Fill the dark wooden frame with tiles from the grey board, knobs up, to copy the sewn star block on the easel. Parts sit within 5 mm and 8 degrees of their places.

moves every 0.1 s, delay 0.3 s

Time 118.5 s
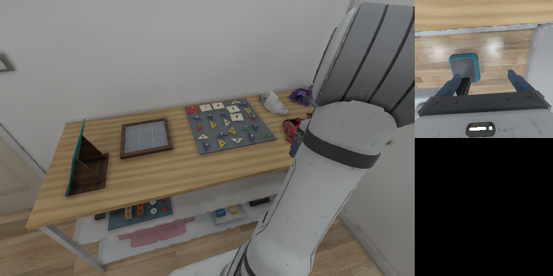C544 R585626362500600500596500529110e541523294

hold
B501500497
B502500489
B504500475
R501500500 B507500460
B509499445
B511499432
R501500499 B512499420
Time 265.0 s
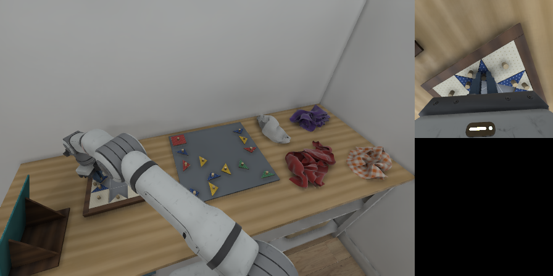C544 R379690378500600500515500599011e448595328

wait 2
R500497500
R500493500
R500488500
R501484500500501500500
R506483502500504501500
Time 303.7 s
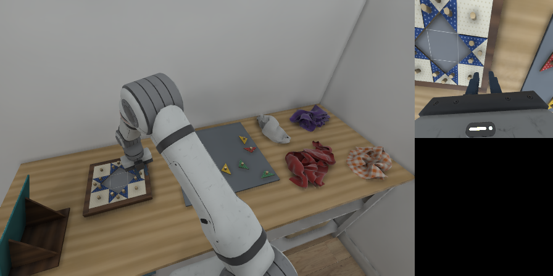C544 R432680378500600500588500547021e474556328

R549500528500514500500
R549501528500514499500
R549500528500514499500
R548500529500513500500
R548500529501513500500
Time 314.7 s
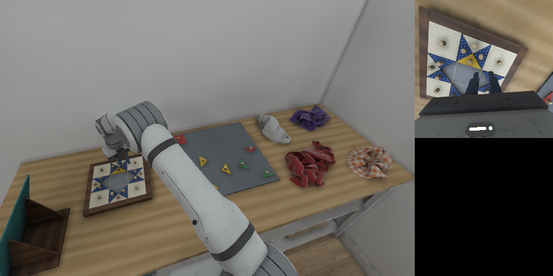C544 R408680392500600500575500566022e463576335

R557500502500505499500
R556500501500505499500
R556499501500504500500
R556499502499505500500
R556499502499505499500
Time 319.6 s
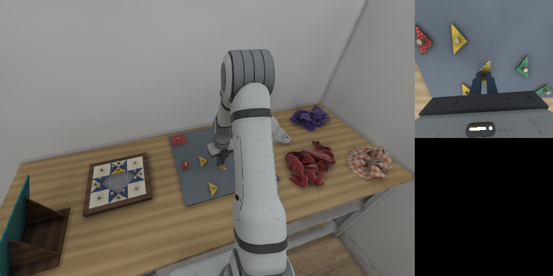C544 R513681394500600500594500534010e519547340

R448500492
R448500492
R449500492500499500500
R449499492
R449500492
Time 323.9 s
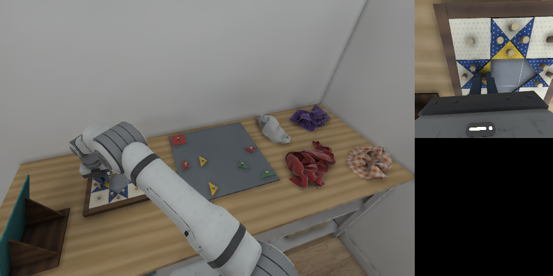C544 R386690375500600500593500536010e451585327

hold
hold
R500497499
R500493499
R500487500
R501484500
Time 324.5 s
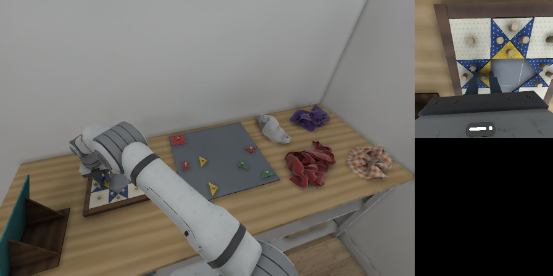C544 R386690375500600500593500536021e451585327

R507483500
R514484499
R526488499
R537493498
R546496498
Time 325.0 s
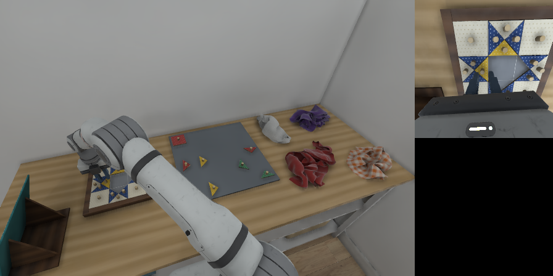C544 R388682374500600500593500536021e453580326

R551498498
R553500497
R554500497
R554499497
R553499497
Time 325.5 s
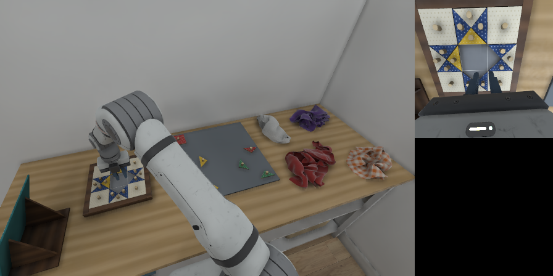C544 R408680374499600500593500536021e463564326

R553500497
R553500497
R553499498500499499500
R553499498
R553500497
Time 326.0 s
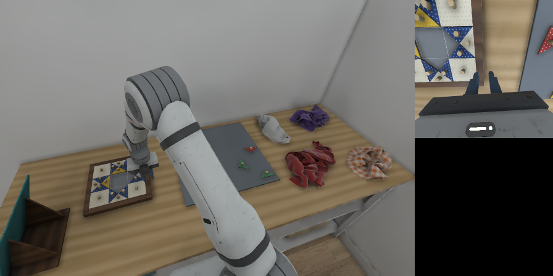C544 R440680372499600500593501536021e478552326

R554500497
R554499497
R553500498
R553502498
R553504497
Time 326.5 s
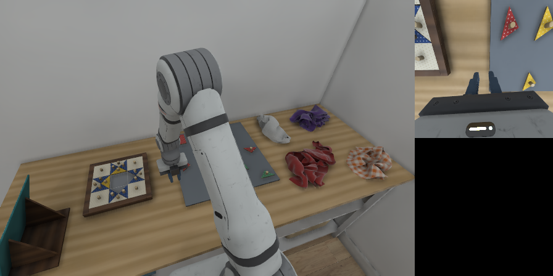C544 R469680371500600500593500536021e492544327

R551508497
R547510498
R538511498
R527511498
R515509499
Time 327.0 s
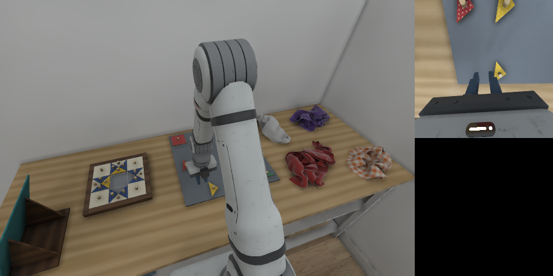C544 R497682370500600500593500536021e508540330

R506506500
hold
hold
hold
R500504500
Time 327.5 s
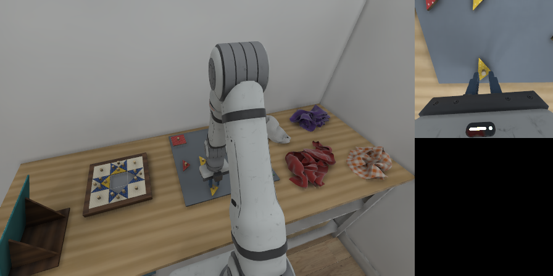C544 R507687369500600500593500536021e514543334

R500508500
R500510500
R500510500
R500509500
R500507500
hold
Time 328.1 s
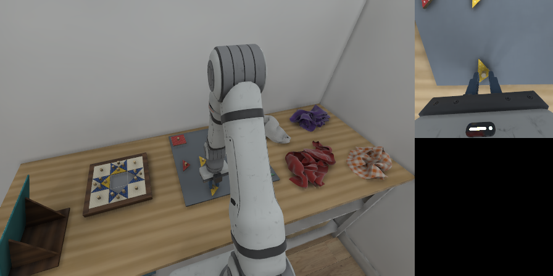C544 R507690369500600500593500536021e514545336

hold
hold
R501500500500500500478
hold
R500500499
hold
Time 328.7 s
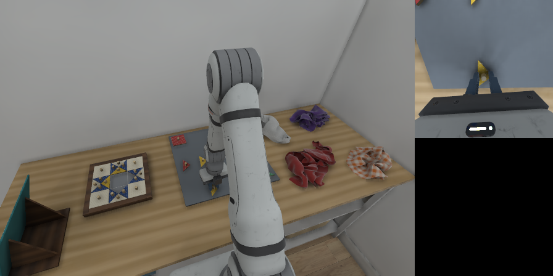C544 R507693369500600500593500536021e513547339

hold
hold
hold
hold
R500497500
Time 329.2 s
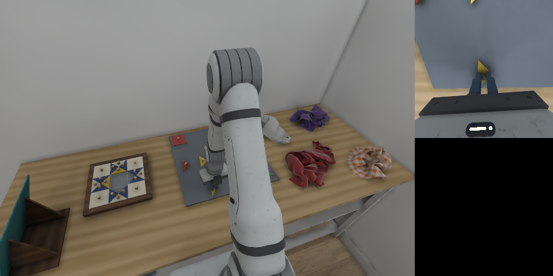C544 R507693369500600500593500536011e513547339

R500493500
R499487500
R496482501500499500500
R488479502
R477478503500499500500
R465482505
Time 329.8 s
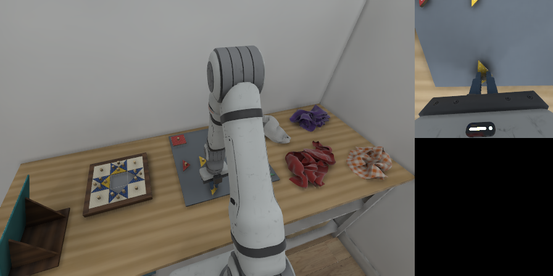C544 R507691369500600500593500536011e514545336

R454488507500499500500
R448494508500498501500
R446498508
R446500508500499501500
R445500508500499500500
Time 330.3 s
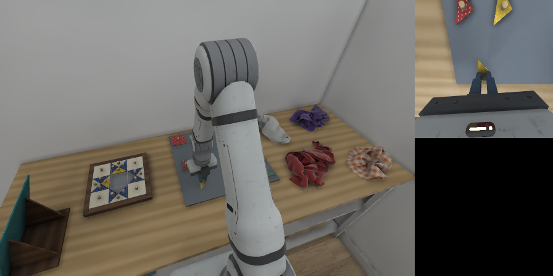C544 R495681371501600500593499538011e506540329

R445500508500498500500
R446500508
R446500508500499501500
R446500508500499501500
R446501508500498501500
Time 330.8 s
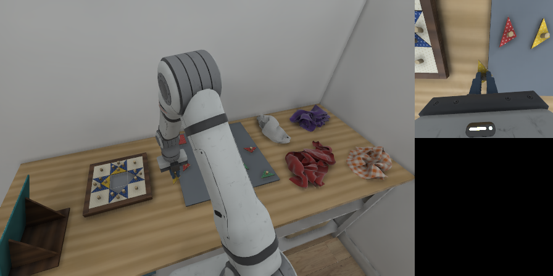C544 R463680376501600500591499541011e491546329

R446502508
R447504508500499500500
R449506508500499500500
R456508507500498501500
R467508505
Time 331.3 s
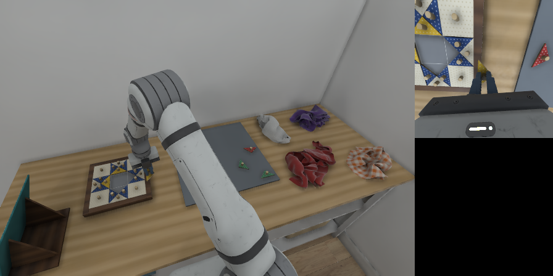C544 R436680379500600500590500543011e476556330

R479507503
R490505501
R497502500
hold
R500500500
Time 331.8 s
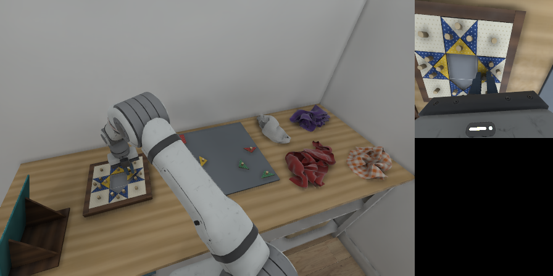C544 R413684383500600500589500545011e465569332

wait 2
R500504499501499500500
R500508498
R500509498500499500500
R500508499
R500507500
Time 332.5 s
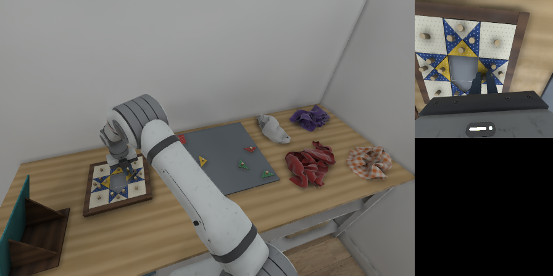C544 R411685383500600500589500545011e464570332

R500505500
R501503500
R501502500
R501502500
hold
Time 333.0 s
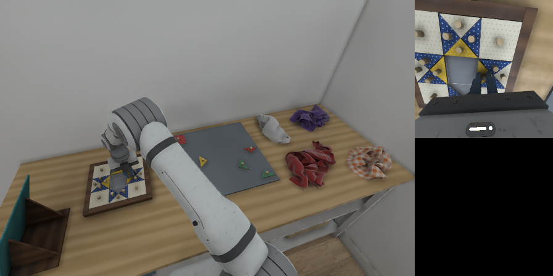C544 R411690382500600500589500546011e463572333

hold
R500500500500500500511
hold
hold
hold
hold
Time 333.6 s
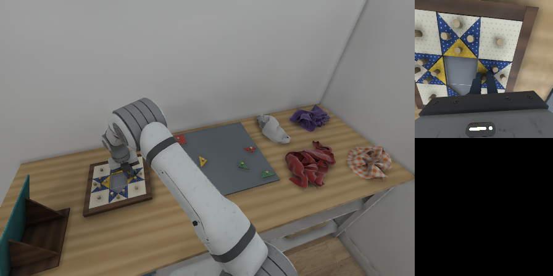C544 R412690382500600500589500546012e463572333

hold
R500498500
R500495500
R500490500
R501486500
R504483501500498500500
R509483502500497500500
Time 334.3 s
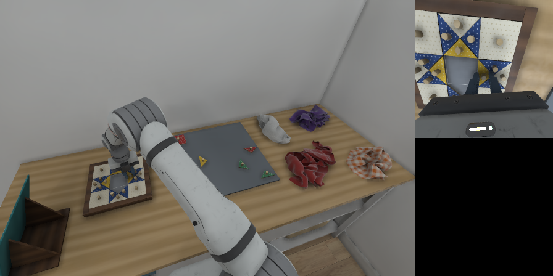C544 R412690383500600500589500546022e463572333

R519486506500496500500
R530490510500494500500
R541495513500493499500
R547498514500493499500
R550500515500493500500
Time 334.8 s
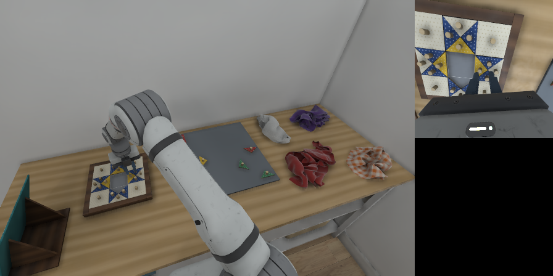C544 R416681384500600500587500550022e468566332

R552500516500493500500
R552499516500494500500
R551500516500494499500
R551500516500493499500
R551500516500493500500
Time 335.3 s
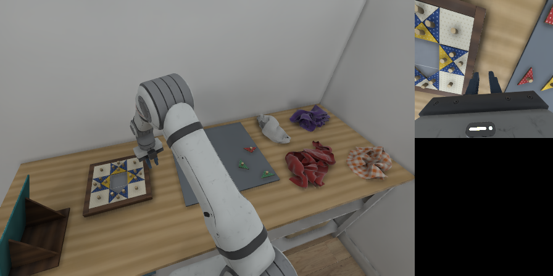C544 R441680392499600500579500561022e481559336

R551500516500494500500
R551502515500494499500
R550505515500493499500
R549508515500493500500
R542510513500494500500
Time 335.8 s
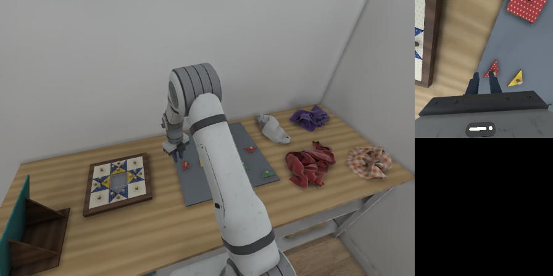C544 R468680401499600500572500570022e495555341

R532511510500494499500
R520509506500495499500
R509506503500497500500
R503503501
R500502500
